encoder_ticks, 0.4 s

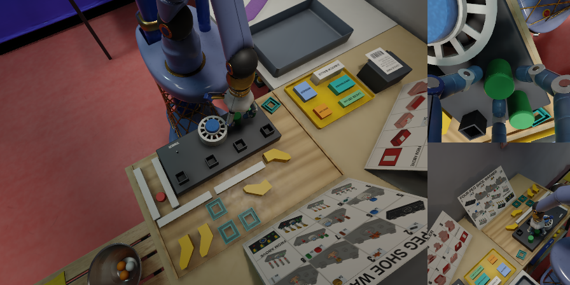R joints -29 13 -21 135 9 33 -121, 365 48 94, -1 0 -100, -52 85 1, 44, tips 0 -30 147, 26 15 146, -25 15 146. Torso joints 519. Base. Camera 670 -166 726, -37 14 -92, 48 87 -6
1720,2201,1804,3586,2149,2428,673,44,0,-30,147,26,15,146,-25,15,146,519,0,0,2048

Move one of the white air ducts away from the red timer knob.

1704,2152,1779,3574,2114,2483,759,44,0,-30,147,26,15,146,-26,15,146,519,0,0,2048
